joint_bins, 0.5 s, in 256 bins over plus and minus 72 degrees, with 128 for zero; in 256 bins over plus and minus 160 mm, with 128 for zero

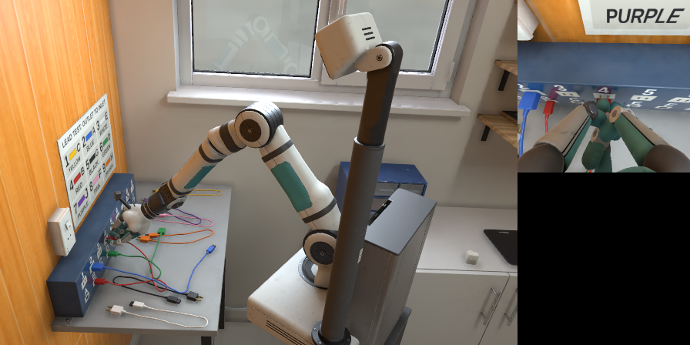R joints -12 32 110 111 26 13, 697 236 108, 58 54 -61, 0 -75 -66, 18, tips 0 24 108, -22 9 81, 8 16 144, 4 -8 128, -19 -5 145. Torso joints 672. Base. Camera -285 824 944, 51 -71 -48, -80 -60 5

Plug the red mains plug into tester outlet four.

128 128 128 128 128 128 49 128 128 128 128 128 128 136 136 135 127 129 129 119 123 134 128 128 128 128
